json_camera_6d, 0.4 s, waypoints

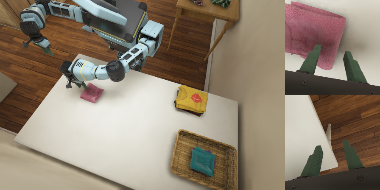R -686 -307 1006, -5 46 89, -90 -40 16, 40. L -444 -60 1018, 8 50 86, -94 -26 23, 46. Base. Camera 969, 5 -46 -88
{"right": {"position": [-0.686, -0.307, 1.006], "rotation": [-0.425, 0.793, -0.437, -0.904, -0.399, 0.155], "gripper": 0.040}, "left": {"position": [-0.444, -0.060, 1.018], "rotation": [-0.339, 0.827, -0.449, -0.938, -0.259, 0.232], "gripper": 0.046}, "base": [0.000, 0.000, 0.000]}

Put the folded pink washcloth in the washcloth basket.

{"right": {"position": [-0.689, -0.310, 1.007], "rotation": [-0.425, 0.793, -0.436, -0.904, -0.400, 0.153], "gripper": 0.040}, "left": {"position": [-0.445, -0.038, 1.057], "rotation": [-0.340, 0.827, -0.448, -0.937, -0.259, 0.232], "gripper": 0.046}, "base": [0.000, 0.000, 0.000]}
